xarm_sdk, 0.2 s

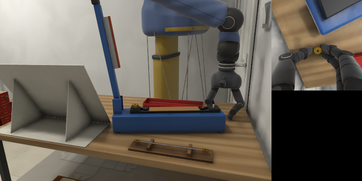R 508 -749 25, 0 0 -100, -100 -3 0, 29, tips 0 -26 177, 15 25 178, -15 25 178. Base. Camera 693 -1597 356, -57 78 -27, 81 58 -4
arm.set_servo_cartesian([507.7, -748.9, 24.7, 179.8, 0.3, -88.5])
arm.set_gripper_position(164)
arm.move_thumb(0.0, -26.5, 176.5)
arm.move_index(15.2, 25.3, 178.1)
arm.move_middle(-15.2, 25.5, 177.7)
base.move(0.0, 0.0, 0.0)

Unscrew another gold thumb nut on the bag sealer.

arm.set_servo_cartesian([507.8, -748.9, 26.7, 179.8, 0.3, -88.5])
arm.set_gripper_position(166)
arm.move_thumb(0.0, -27.2, 176.5)
arm.move_index(15.2, 26.4, 178.0)
arm.move_middle(-15.2, 25.4, 177.6)
